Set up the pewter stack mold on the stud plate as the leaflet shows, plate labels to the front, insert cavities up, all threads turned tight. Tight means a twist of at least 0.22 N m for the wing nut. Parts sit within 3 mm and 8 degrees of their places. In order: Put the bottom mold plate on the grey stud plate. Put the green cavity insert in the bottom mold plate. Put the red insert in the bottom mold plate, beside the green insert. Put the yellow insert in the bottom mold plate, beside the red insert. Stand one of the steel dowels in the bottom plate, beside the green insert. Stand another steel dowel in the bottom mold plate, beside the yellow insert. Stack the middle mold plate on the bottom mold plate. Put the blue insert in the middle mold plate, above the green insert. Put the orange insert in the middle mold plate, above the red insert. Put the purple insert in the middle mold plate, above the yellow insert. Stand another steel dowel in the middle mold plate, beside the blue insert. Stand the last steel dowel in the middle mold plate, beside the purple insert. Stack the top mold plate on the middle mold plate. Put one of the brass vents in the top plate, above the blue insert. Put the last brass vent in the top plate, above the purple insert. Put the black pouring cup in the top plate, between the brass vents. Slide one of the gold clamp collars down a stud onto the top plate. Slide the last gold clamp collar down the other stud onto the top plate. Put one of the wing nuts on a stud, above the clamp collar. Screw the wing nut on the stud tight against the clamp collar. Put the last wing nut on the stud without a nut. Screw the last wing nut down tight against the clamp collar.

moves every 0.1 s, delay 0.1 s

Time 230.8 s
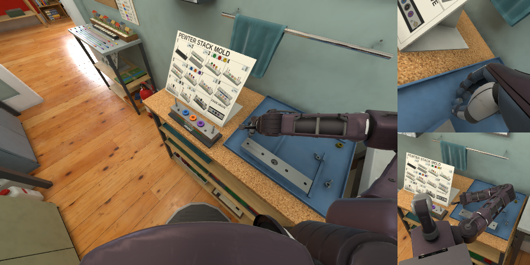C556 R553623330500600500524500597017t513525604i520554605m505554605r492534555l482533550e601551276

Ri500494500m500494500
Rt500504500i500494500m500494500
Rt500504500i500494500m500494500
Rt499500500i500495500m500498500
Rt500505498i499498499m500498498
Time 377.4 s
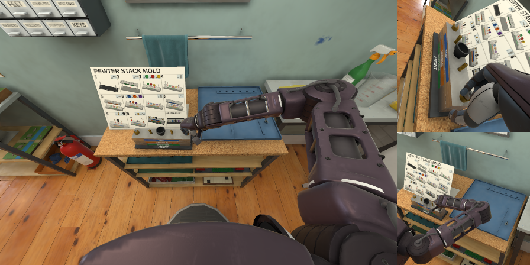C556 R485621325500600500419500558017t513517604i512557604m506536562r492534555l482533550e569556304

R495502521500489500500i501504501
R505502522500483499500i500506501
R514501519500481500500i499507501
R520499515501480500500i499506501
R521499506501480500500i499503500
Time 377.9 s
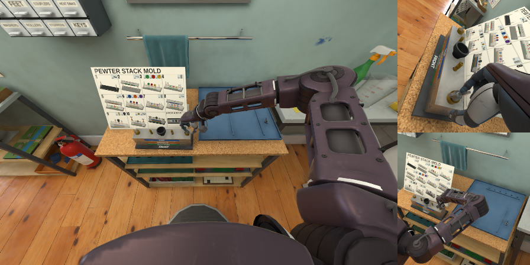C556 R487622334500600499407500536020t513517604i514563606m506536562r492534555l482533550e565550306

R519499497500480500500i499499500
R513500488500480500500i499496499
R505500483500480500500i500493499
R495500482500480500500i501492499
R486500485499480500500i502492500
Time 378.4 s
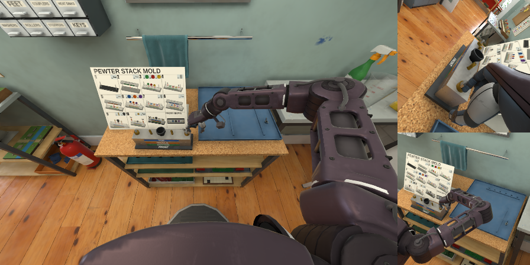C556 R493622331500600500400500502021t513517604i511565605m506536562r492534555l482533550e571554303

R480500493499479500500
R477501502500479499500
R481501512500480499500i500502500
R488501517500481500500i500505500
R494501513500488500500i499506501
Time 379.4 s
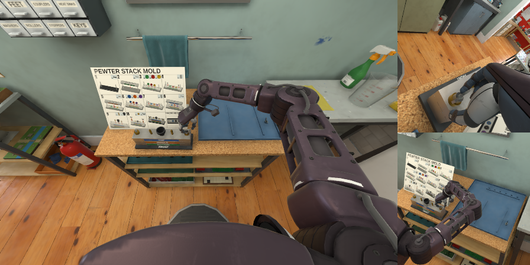C556 R484622334500600500409500459019t513517604i514562606m506536562r492534555l482533550e556563309

R497499500t500505500i499496500
R496499499i499495500
R495499497i499494500
R495499496t500504500i500494500e499495501
R496498497i500496499
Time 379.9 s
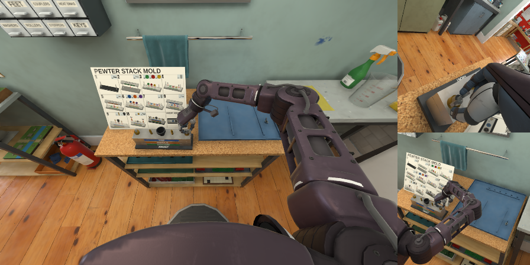C556 R484622333500600500409500459012t513522604i513557606m506536562r492534555l482533550e556563308

Rt500508499i501492498m500500498r500500498l500500498
Rm500500497
Rt501505499i500495499r500500497l500500498
Rt501504499i500496499m500500497l500500498
R499500499t502504499i500496499r500500498l500500498
Rm500500498r500501498l500500498
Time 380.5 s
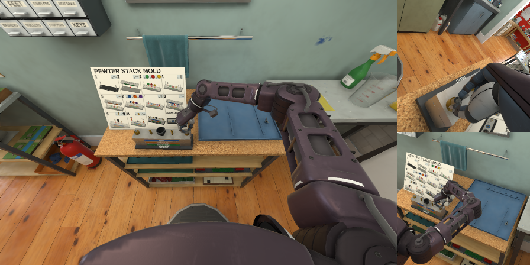C556 R483622332500600500409500460005t511526604i513552605m506536558r492534552l482533547e556561308

R499500499500502500500t502503499i500497499
R499499499500508500500t502502500i500498500
R499499499500515500500t502502500i500499500
R499500499500520500500t502501500m500500501r500500501l500500501
R499500499500521500500i499500500m500500502r500500502
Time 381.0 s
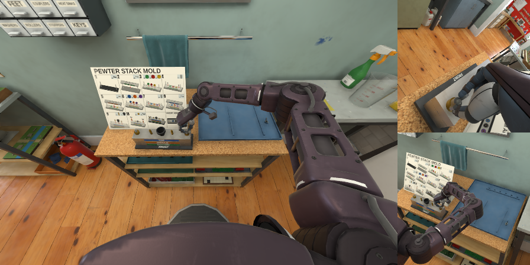C556 R483622332500600500404500473006t511526604i514552605m506536557r492534551l482533546e558561308

R499500499500521500500l500500502
R499500499500520500500e506482499
R499499500500520500500t503501500m499500501r500500501
R499499500500520500500m499500502
R499500500500521500500
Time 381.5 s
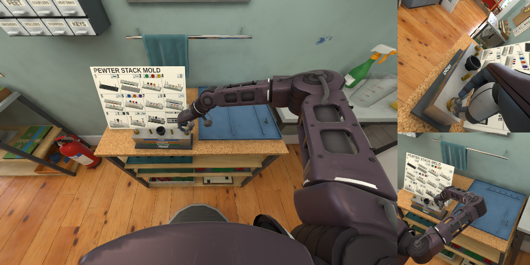C556 R483621332500600500400500509007t509525604i513553605m505536559r492534553l482533548e562553307

R500500500500521500500r500500501l500500501
R500500499500521500500e498489500
R500500499499520500500
R500500500500521500500
R500500500500521499500
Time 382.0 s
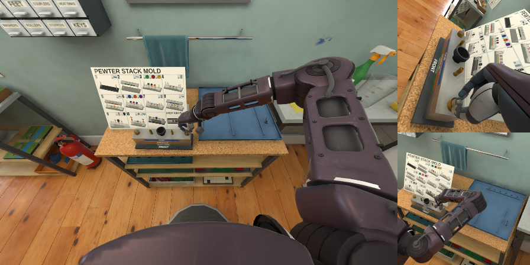C556 R483622332500600499410500543007t507525604i513553605m505536561r492534554l482533549e561546307

R500500501500521500500
R500500501500522500500
R500500500500522500500
R500500500500521500500
R500500500500521500500
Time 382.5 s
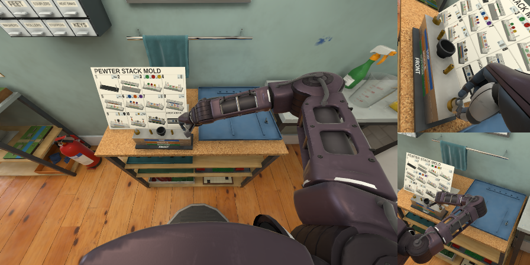C556 R483622332499600499431500573007t506525604i514553606m505536561r492534554l482533549e563554307

R501500500500520499500
R501500500500516499500
R501500500501511499500
R501500500500509499500
R502500500500508499500
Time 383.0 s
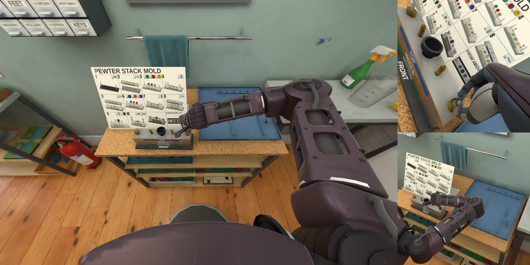C556 R483622332499600500452500588006t505526604i514553606m505536561r492534554l482533549e560558308

R502500500500508499500e494497502
R502500500500507499500e495494502
R502500500500507499500
R502500500500508499500
R502500500500508499500
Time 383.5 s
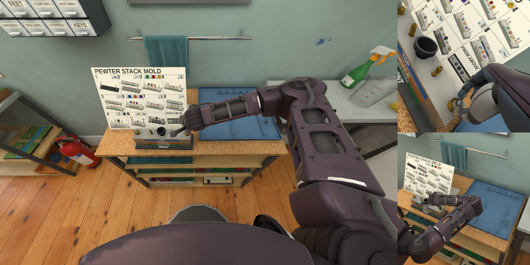C556 R483622332499600500463500593006t503526603i515553606m505536561r492534554l482533549e558557309

R502500500500508499500
R502500500500508499500e492497502
R500500499500499500500e501499500
R500500499500496500500
hold
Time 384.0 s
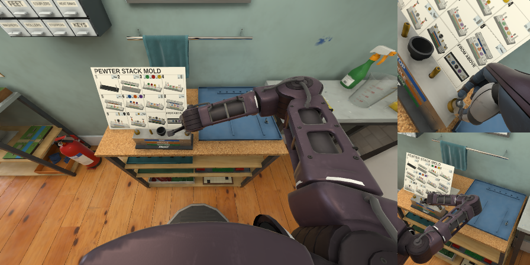C556 R483622332499600500468500595006t502525603i514552605m505536561r492534554l482533549e556557309

hold
hold
R502500499500506498500
R504500499500510498500e492496502
R504500500501508498500e493494502
hold
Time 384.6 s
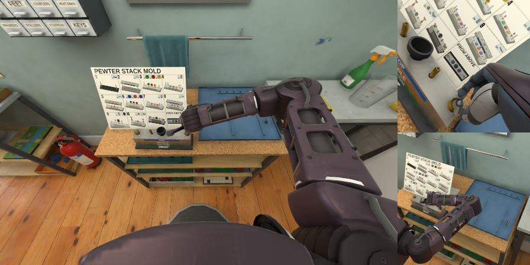C556 R483622332500600499472500596006t502526603i515553606m505536561r492534554l482533549e555557309

R503500499500502499500
hold
R503500500
R501500499500500500500
hold
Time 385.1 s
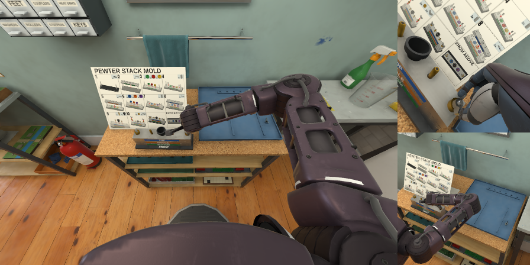C556 R483621332500600500474500597006t502526603i515553606m505536561r492534554l482533549e555556309

hold
hold
R503500500500495498500t510500501i499500500
R504500500500487498500t511498502i499502500m500500501r500499501
R504499500501482499500t510495501i499505500l501499501
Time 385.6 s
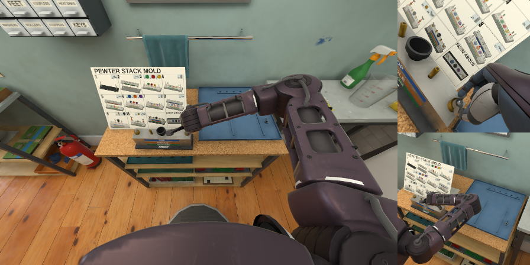C556 R483622332500600500470500595006t503526603i515553606m505536561r492534554l482533549e555556309

R504499500501481500500t507495501i498505500m500500501r500500501
R502499500500481500500t505495500i498506500
R501498500500481499500t504496500e508489498
R500498500500480499500t504497500i497505500
R500498500500481500500
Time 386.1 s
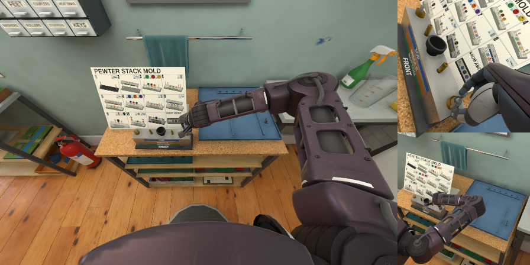C556 R484622332501600500441500580014t512520604i514558605m505536562r492534555l483532550e561553308

R499498500500487500500t500501500i497501499
R499498500
Rt499501500i499499500
hold
Rt499500500
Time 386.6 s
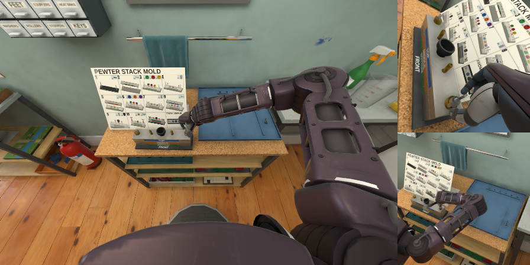C556 R484621332501600500427500568016t513520604i512561605m505536562r492534555l483532550e562551307

Ri500498500
R500498499i501498500
R502491500500502500500
R506483501500504500500t500501500i501498500
R514482503500508500500t500505499i500493499r500500499
R522487505500511500500t501510498i501489497m500500498r500500497l500500498e518491492
R529494508500515500500t500499500i500501500m500501501r500500501l500501500e519495491
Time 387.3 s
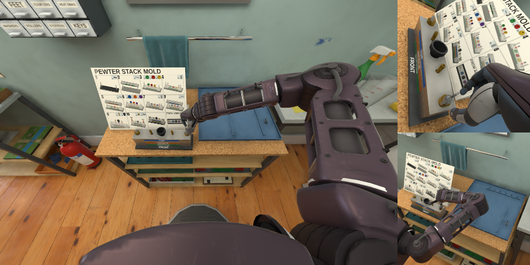C556 R487616333501600500431500572013t513521604i513558605m505536562r492534555l483532550e565548306

R534499509500518500500l500500501
R536501509500519500500
R536503509500519500500
R536504509500519499500
R536504509500519499500e517502489
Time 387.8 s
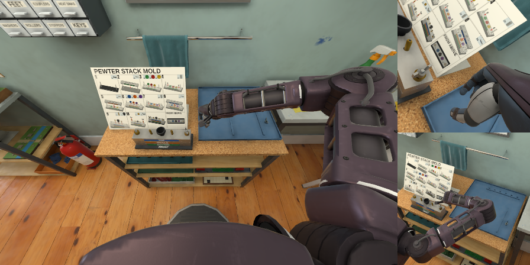C556 R504615338500600500456500590015t513521604i513559605m505537563r492534556l482532550e576548300

R536504509500519499500e516503489
R536504510501519500500e515504489
R537506510501519500500e515503489
R537506510500519499500e513505490
R536506509500519499500e511504491
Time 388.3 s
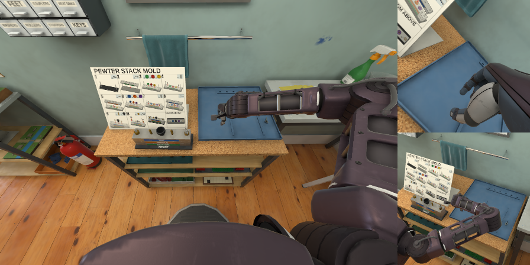C556 R524618343500600500489500599015t513520604i513559605m505537563r492534556l482532550e585550294

R536507509500519500500
R536507510500519500500
R536508509500519499500
R536508509500519499500
R536508509500519499500
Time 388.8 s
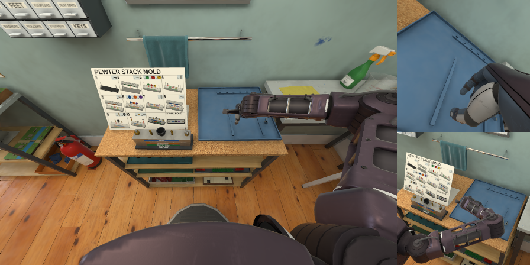C556 R543622348500600499523501597015t513520604i513559605m505537563r492534556l482532550e590553290

R536508509500519500500e504504496
R536509510501519500500e503503497
R536509510501519500500e501504499
R536509509500519499500
R536510509500519499500
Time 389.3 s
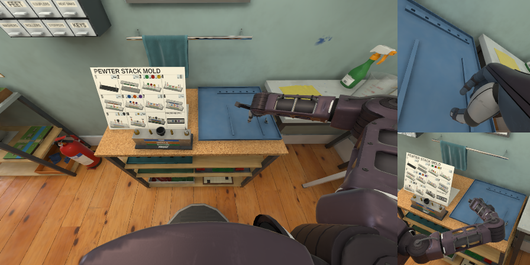C556 R562626354500600500554501584015t513520604i513559605m505537563r492534556l482532550e592554288

R536511510500519499500
R536511509500519499500
R535511509501519500500
R532510508501516500500
R528509507500514499500e492506507
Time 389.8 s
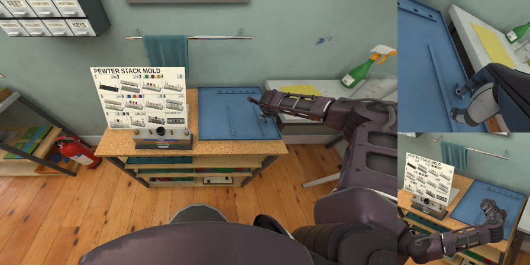C556 R581632359500600499579501561015t513520604i513559605m505537563r492534556l482532550e590559289

R520506505500511499500e492504507
R512504503501507499500e495503504
R506502501501504500500
hold
R499499499500500500500
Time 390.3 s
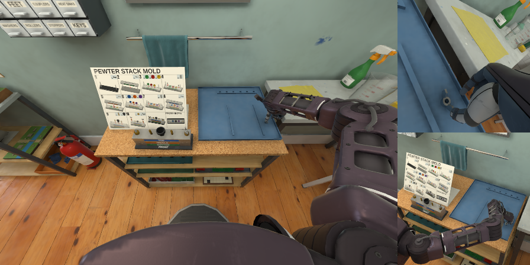C556 R591636361500600500589500546015t513520604i513559605m505537563r492534556l482532550e588561291

hold
R499499499
R499502501500501499500
R498507505500502499500
R498512506500503500500
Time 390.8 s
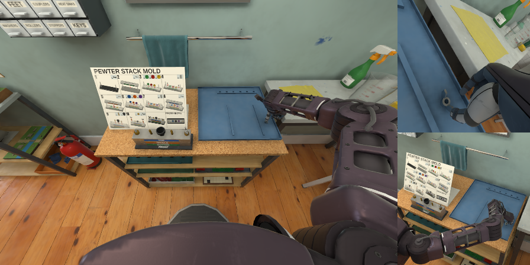C556 R591636362500600499589500546015t513520604i513559605m505537563r492534556l482532550e587562292

R498515503
R499514500
R499511499
R499506499
R499503499
